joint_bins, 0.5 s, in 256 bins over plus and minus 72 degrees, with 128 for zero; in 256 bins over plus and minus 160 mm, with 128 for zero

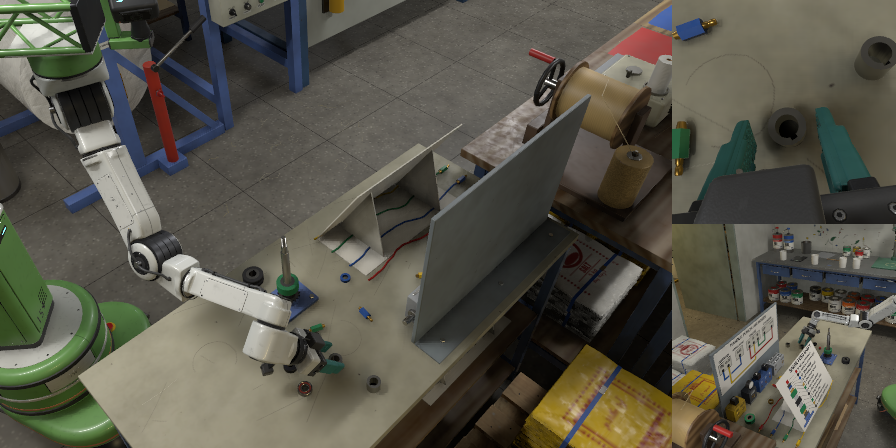R joints 65 38 -35 66 56 -74 -58, 843 -403 37, 62 25 -74, 38 -93 0, 53. Torso joints 499. Base. Camera 792 -1134 1231, 6 70 -72, 100 -8 0

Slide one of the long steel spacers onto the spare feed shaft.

125 130 128 121 130 132 126 34 128 128 128 128
